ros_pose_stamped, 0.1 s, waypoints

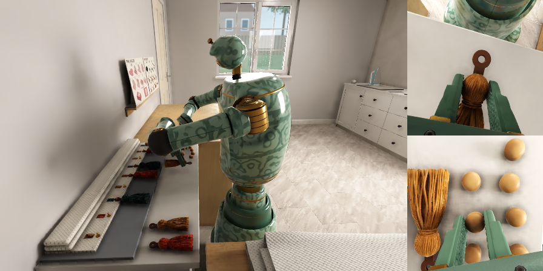R 352 -253 809, 9 -33 -94, -97 -25 0, 23. L 345 -25 834, -35 -1 -94, -4 100 0, 29. Base. Camera 272 896 1350, -4 -93 -37, -100 4 -1
right_pose: {position: {x: 0.3524, y: -0.2530, z: 0.8091}, orientation: {x: 0.779, y: -0.602, z: 0.137, w: 0.106}}
right_gripper: {position: 0.0226}
left_pose: {position: {x: 0.3447, y: -0.0246, z: 0.8337}, orientation: {x: 0.020, y: -0.984, z: 0.003, w: 0.177}}
left_gripper: {position: 0.0293}
base: {forward: 0.0000, left: 0.0000, turn_left: 0.000}

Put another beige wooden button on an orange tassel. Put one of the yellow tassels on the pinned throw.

right_pose: {position: {x: 0.3568, y: -0.2472, z: 0.8346}, orientation: {x: 0.779, y: -0.602, z: 0.137, w: 0.107}}
right_gripper: {position: 0.0000}
left_pose: {position: {x: 0.3611, y: 0.0033, z: 0.8493}, orientation: {x: -0.096, y: -0.980, z: -0.018, w: 0.176}}
left_gripper: {position: 0.0000}
base: {forward: 0.0000, left: 0.0001, turn_left: 0.001}
